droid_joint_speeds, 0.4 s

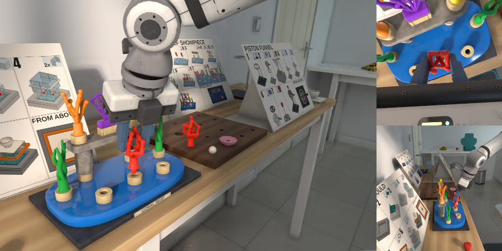R joints -31 8 106 -21 52 59, 524 204 963, 37 -11 -92, -30 -95 -1, 34. Torso joints 326. Base. Camera 164 491 1161, 60 -73 -34, -77 -64 4

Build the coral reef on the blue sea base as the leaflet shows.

[0.00, 0.02, 0.05, -0.02, -0.06, 0.03, 1.00, 0.000, 0.000, 0.000, 0.000]
